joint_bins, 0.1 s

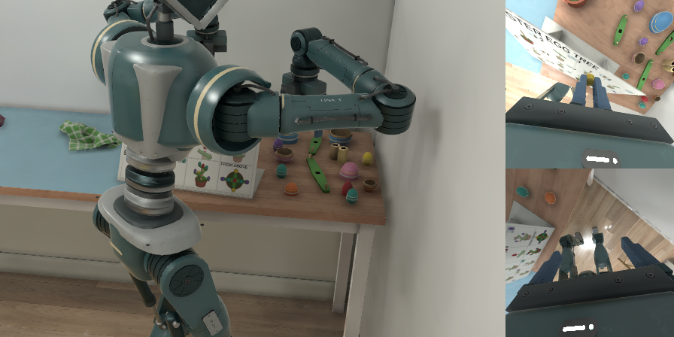R joints 92 40 -77 125 100 -101 86, 339 -121 1106, 1 0 -100, 0 -100 0, 110. L joints 94 66 -71 134 -81 110 -56, 329 268 1132, 10 13 -99, 84 -55 1, 13. Torso joints 464. Base. Camera -646 -1104 1708, 57 67 -47, 77 -63 3

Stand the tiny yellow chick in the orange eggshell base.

128 128 128 129 128 128 128 255 128 128 128 128 128 128 129 26 128 129 130 115
